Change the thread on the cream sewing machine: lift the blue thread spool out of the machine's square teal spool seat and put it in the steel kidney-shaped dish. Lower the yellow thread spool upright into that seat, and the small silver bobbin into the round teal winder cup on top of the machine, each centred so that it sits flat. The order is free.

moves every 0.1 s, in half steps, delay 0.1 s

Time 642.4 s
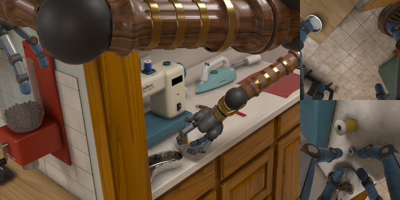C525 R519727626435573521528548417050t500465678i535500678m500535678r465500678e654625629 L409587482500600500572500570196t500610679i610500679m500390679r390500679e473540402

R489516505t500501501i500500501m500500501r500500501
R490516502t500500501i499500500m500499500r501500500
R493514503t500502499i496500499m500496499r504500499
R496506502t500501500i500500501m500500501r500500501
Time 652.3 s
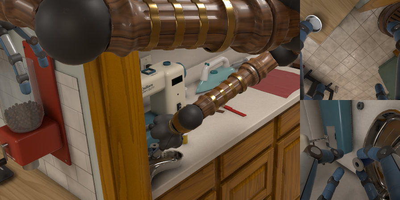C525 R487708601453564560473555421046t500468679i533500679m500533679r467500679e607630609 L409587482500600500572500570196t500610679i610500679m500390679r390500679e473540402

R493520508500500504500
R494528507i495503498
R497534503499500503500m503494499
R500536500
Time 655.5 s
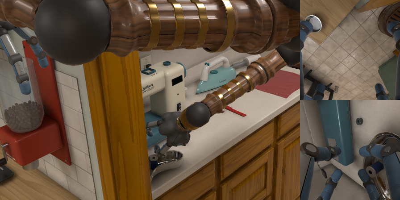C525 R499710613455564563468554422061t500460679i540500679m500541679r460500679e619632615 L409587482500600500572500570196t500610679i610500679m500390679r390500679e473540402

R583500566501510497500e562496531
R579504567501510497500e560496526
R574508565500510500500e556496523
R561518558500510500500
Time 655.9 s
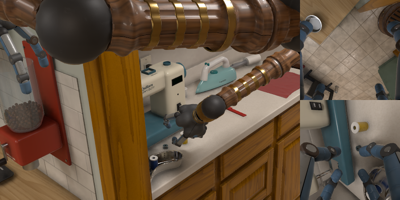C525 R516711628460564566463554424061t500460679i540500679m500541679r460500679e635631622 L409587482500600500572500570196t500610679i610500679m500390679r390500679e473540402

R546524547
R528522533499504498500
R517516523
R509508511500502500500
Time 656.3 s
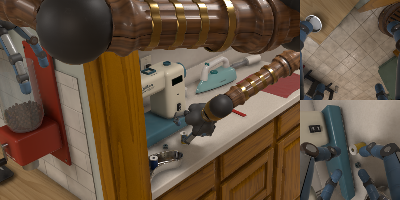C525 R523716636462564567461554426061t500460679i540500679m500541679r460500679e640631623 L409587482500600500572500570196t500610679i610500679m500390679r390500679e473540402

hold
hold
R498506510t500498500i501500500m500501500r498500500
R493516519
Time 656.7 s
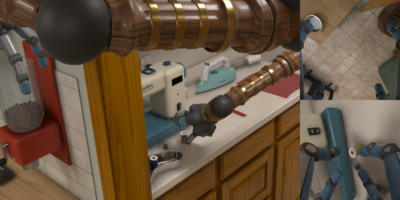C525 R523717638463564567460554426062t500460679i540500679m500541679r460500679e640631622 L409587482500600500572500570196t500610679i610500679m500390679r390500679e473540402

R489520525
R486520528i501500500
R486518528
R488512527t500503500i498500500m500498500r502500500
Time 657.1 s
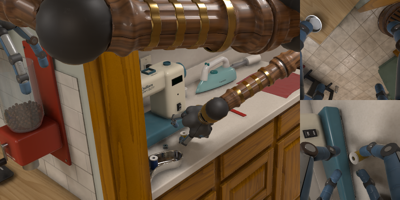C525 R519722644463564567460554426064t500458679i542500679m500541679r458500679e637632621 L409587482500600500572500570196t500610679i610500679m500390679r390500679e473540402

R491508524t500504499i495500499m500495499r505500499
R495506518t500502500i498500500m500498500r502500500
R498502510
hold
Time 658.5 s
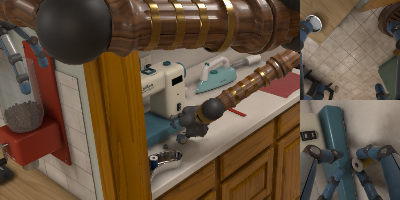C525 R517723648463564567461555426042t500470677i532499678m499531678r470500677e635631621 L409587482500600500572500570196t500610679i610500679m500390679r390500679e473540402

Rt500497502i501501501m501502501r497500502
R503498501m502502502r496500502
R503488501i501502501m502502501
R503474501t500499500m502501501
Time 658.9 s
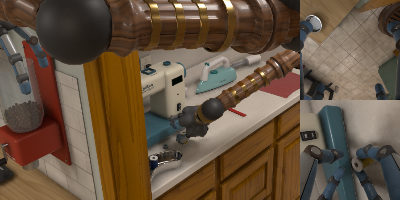C525 R517723648463564567461555426046t500468679i533499679m499534679r468500679e635631621 L409587482500600500572500570196t500610679i610500679m500390679r390500679e473540402

R504458498e500480515
R504444498i499501500m501499500e503474521
R503428501e504472524
R500416500i498500500m501498499e506466528
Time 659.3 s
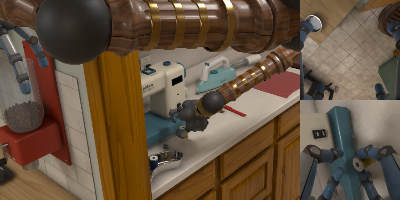C525 R517713648463564567461555426048t500467679i534501679m500535680r467500679e637626626 L409587482500600500572500570196t500610679i610500679m500390679r390500679e473540402

R499404503500498500500
R498400501500494500500m500498498
R498398501500492500500
R495398502500490500500m500498499
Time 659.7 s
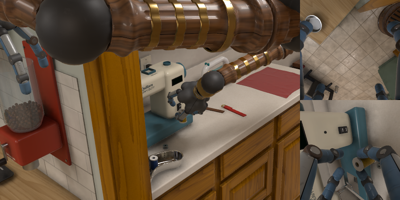C525 R516692647461564566463555425047t500467679i534500680m500534679r467500679e641616633 L409587482500600500572500570196t500610679i610500679m500390679r390500679e473540402

R493398503500488500500i498501499e506442532
R493398503500488500500e506438532
R495398502500488500500m501498500e504440529
R493400503500488500500e505442526
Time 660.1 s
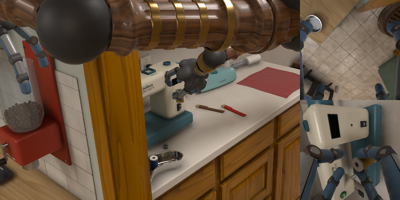C525 R514669648455564562470555422046t500467679i533500679m500533679r467500679e643603640 L409587482500600500572500570196t500610679i610500679m500390679r390500679e473540402

R484408507500488500500i498501499e496446521
R473422514501490502500e486448517
R461440524501492502500m501497499e474460510
R448460535e460472503
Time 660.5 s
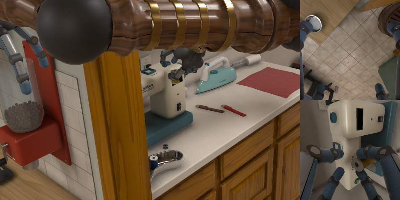C525 R509651650450564558477555420046t500467679i533500679m500533679r467500679e641592644 L409587482500600500572500570196t500610679i610500679m500390679r390500679e473540402

R443478539500498500500
R444492536i498501499m502498499
R457498531
R474498520
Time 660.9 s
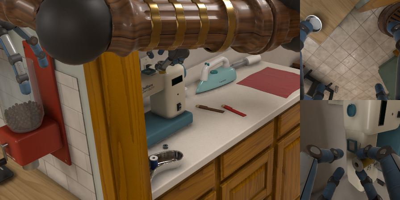C525 R496647658449564557478555419046t500467679i533500679m500533679r467500679e632589643 L409587482500600500572500570196t500610679i610500679m500390679r390500679e473540402

R490498511
R500498504m502498499
hold
hold
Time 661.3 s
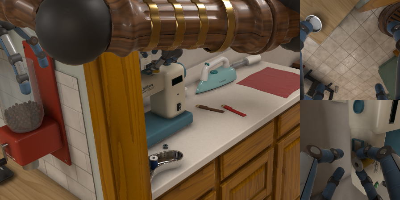C525 R493647661449564558478555419046t500467679i533500679m500533679r467500679e630589643 L409587482500600500572500570196t500610679i610500679m500390679r390500679e473540402

hold
Ri499501499
hold
hold
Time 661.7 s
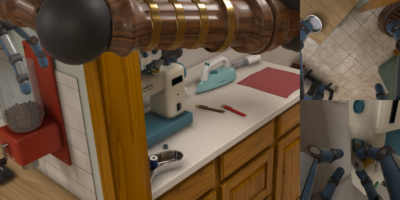C525 R492647661449564558478555419046t500467679i533500679m500533679r467500679e630589643 L409587482500600500572500570196t500610679i610500679m500390679r390500679e473540402

R498498510
R488498523
R482498532499498503500i498502499
R479498536
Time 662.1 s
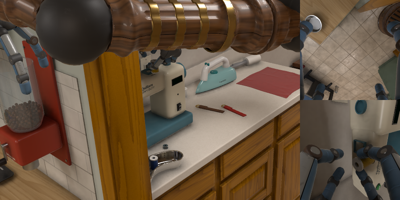C525 R490647664449564558478555419046t500467679i533500679m500533679r467500679e629589643 L409587482500600500572500570196t500610679i610500679m500390679r390500679e473540402

R481498535501500502500i497502500
R483498534502500504500
R489502525e482498495
R495506513i497501499
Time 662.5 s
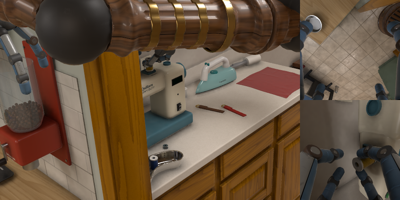C525 R485647672448563557477555419046t500467679i533500679m500533679r467500679e626588642 L409587482500600500572500570196t500610679i610500679m500390679r390500679e473540402

R500508504
R504512500
R504512500m501498499
R504512500
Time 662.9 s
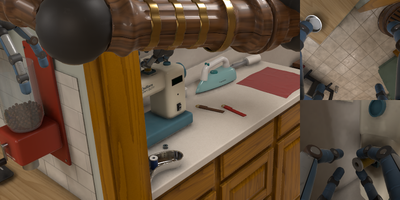C525 R484650673447563557477555419046t500467679i533500679m500533679r467500679e625590641 L409587482500600500572500570196t500610679i610500679m500390679r390500679e473540402

hold
hold
hold
Rt500495500i504502499m502504500r495500500
Ri505502499m502505500
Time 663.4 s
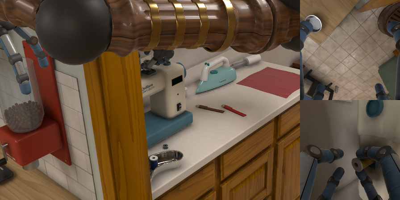C525 R484651673447563557477555419046t500467679i532499679m499533678r467500679e625590641 L409587482500600500572500570196t500610679i610500679m500390679r390500679e473540402

Ri506502500m502505500
hold
Rt500497500i505499501m499504500r496500500
Rt500497500i503499501
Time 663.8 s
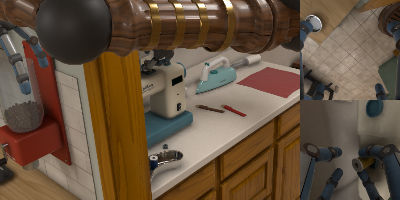C525 R484651673447563557477555419056t500462679i538501678m501538678r462500679e625590641 L409587482500600500572500570196t500610679i610500679m500390679r390500679e473540402

hold
hold
R508496494
R519494483
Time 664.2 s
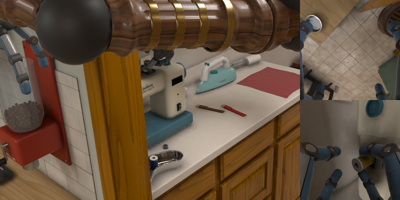C525 R484651673447563557477555419061t500460679i540500679m500541678r459500679e626590641 L409587482500600500572500570196t500610679i610500679m500390679r390500679e473540402

R532494468
R540492458
R547492448
R552496435e524506505
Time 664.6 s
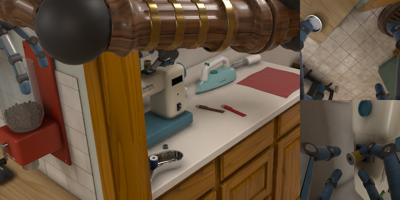C525 R491650665447562558477555420062t500460679i540500679m500541678r459500679e632592643 L409587482500600500572500570196t500610679i610500679m500390679r390500679e473540402

R553500428
R551504424
R547518430499496498500t500505500i495500500m500496500r505500500
R539534445499490498500
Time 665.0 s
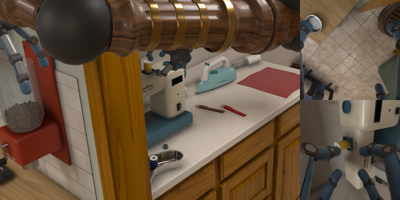C525 R502650649447562557478555419061t500460679i540500679m500541678r459500679e639595643 L409587482500600500572500570196t500610679i610500679m500390679r390500679e473540402

R529556458499486498500t500505500i494500500m500496500r505500500
R522578470499480498500t500503500m500496500r504500500e525526493
R515592480497478499500t500503499i495500498m500497499r504500498e527526492
R512596483497476499500t500501500i499500500m500499500r502500500
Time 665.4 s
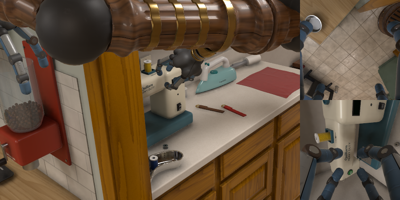C525 R507665640441563550489555417050t500466679i534500679m500535678r465500679e646601641 L409587482500600500572500570196t500610679i610500679m500390679r390500679e473540402

R512598483499474498500m500499500
R512598483499474498500m500499501
R511598486497476499500
R510598489497480499500
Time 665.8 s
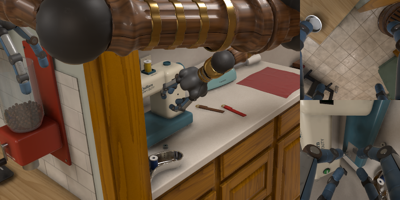C525 R508687636434565538505554416048t500466679i533500679m500534679r466500679e650608639 L409587482500600500572500570196t500610679i610500679m500390679r390500679e473540402

R508600490499484498500
R507598492500488500500
R506590495498492501500
R505576498498494501500
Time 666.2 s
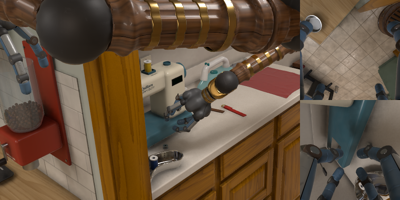C525 R509709634430565530515554417048t500466679i534500679m500534679r467500679e650618633 L409587482500600500572500570196t500610679i610500679m500390679r390500679e473540402

R504558498
R504538498500500500500
R504520500
hold
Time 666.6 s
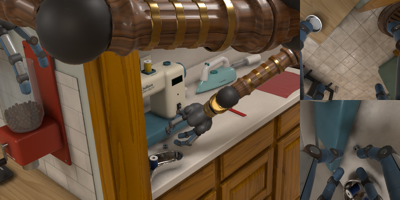C525 R509721634430565528516553417048t500466679i534500679m500534679r467500679e649624629 L409587482500600500572500570196t500610679i610500679m500390679r390500679e473540402

R504500500
hold
hold
R491504504t500501499i497500499m500497499r502500499
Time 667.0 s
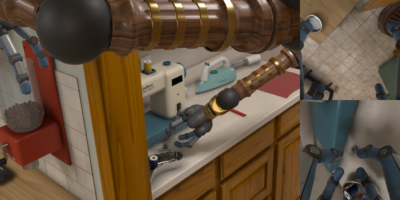C525 R510721634430565528516553417048t500466679i534500679m500534679r467500679e649624629 L409587482500600500572500570196t500610679i610500679m500390679r390500679e473540402

R478512510500502500500t500504498i493500497m500493497r506500497
R471520513500504500500t500501500i498500499m500498499r502500499
R468522512t500503500i496500499m500496499r504500499
R474520510502502499500
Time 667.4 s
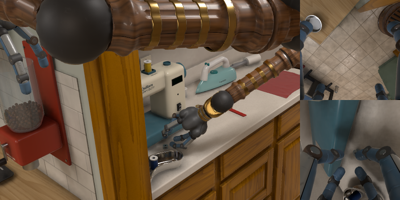C525 R503726636430565529515553417041t500469678i529500677m500529677r470500677e642626627 L409587482500600500572500570196t500610679i610500679m500390679r390500679e473540402

R484516507t500502499i497500499m500497499r503500499
R490514507500502500500t500498501i504500502m500504502r497500502
R490514507r496500502
R491514504
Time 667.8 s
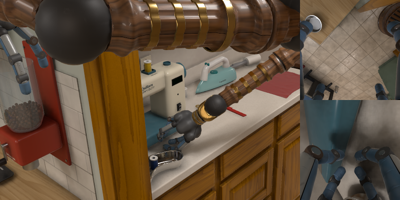C525 R499730638431566530514553417042t500469678i530500678m500530678r470500678e636628624 L409587482500600500572500570196t500610679i610500679m500390679r390500679e473540402

R493512503
R499508503
R503504501
R503502501i503501501
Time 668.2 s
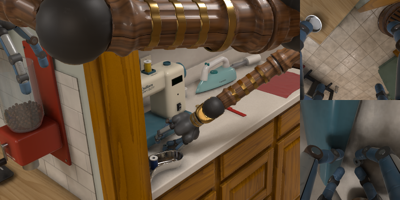C525 R498731639431566530514553417041t500469679i529499678m499530678r469500679e634629623 L409587482500600500572500570196t500610679i610500679m500390679r390500679e473540402

Rm502503501
Rt500503500i499501501m501500501r502500500
Rt500505500i497501501m501497501r504500500
Rt500505500i497501501r505500500
Rt500501500i500501500m501500500r502500500
Rt500503498i495501498m501496498r505500498
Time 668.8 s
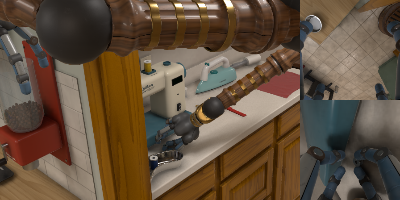C525 R498732639431566530514553417033t500473679i526499679m499526679r473500679e634629623 L409587482500600500572500570196t500610679i610500679m500390679r390500679e473540402

R503498501t500504498i494501498m501495498r506500498
Ri494501498m501495498r505500498
hold
hold
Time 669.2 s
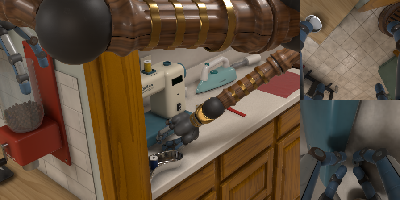C525 R497732639431566530514553417028t500477677i523499678m498524677r478500677e634629623 L409587482500600500572500570196t500610679i610500679m500390679r390500679e473540402

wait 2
Rt500497502i505500502m500504502r497500502
Rt500499501i501500501m500501501r500500501
R505492498t500501499i498500499m500498499r502500499
R511484495t500499500i503500501m500502501r498500501
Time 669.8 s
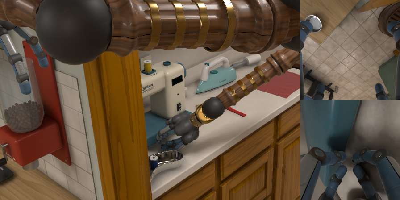C525 R498732639431566530514553417028t500476678i522500678m500523677r477500678e635629623 L409587482500600500572500570196t500610679i610500679m500390679r390500679e473540402

R515480495t500498501
R515480495i504500502m500503502
R513482494
R510486498
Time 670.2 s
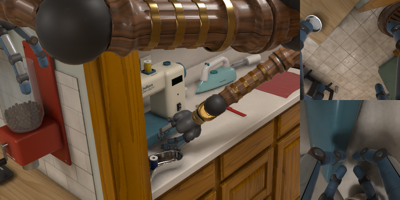C525 R500728638431566531514553417031t500475678i525500679m500525678r475500679e638627625 L409587482500600500572500570196t500610679i610500679m500390679r390500679e473540402

R505492498
R504496498
hold
hold
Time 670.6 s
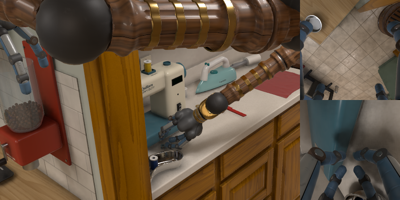C525 R501726637431566531514553417032t500474679i525500679m500525679r475500679e639626626 L409587482500600500572500570196t500610679i610500679m500390679r390500679e473540402

R503492501500502500500t500497500i503500500m500503500r496500500
R501486502500504500500t500491500i509500500m500509500r491500500
R499484503501508502500t500487500i514500500m500514500r486500500
R500486504501512502500t500484500i517500500m500517500r483500500
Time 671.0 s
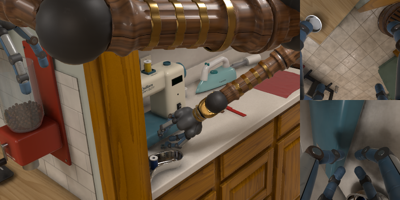C525 R500724638432565533511554416048t500466679i533500679m500533679r467500678e639626626 L409587482500600500572500570196t500610679i610500679m500390679r390500679e473540402

R501490506501514502500t500483500i518500500m500518500r482500500
R499490507503518503500t500483500i518500500m500518500r482500500
R497490508503520503500t500488500i514500500m500514500r486500500
R497492508502522504500
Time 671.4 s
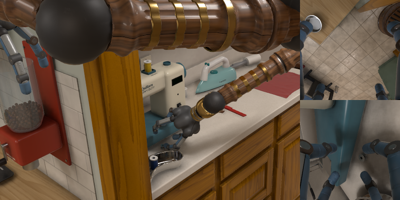C525 R500722640436564542499555416090t500445679i554500679m500554679r446500679e638630623 L409587482500600500572500570196t500610679i610500679m500390679r390500679e473540402

R496492511502524504500
R496494511503524503500t500499500
R496496511503524503500
R498496510503524503500
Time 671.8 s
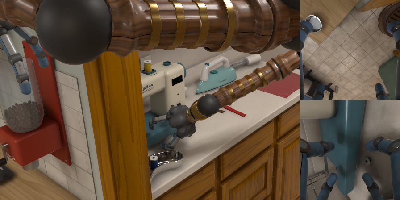C525 R498721643443562554483555419096t500442679i558500679m500558679r442500678e634635617 L409587482500600500572500570196t500610679i610500679m500390679r390500679e473540402

R498498510503524503500
R498498510503522503500
R496500506503520503500
R497500508503518501500
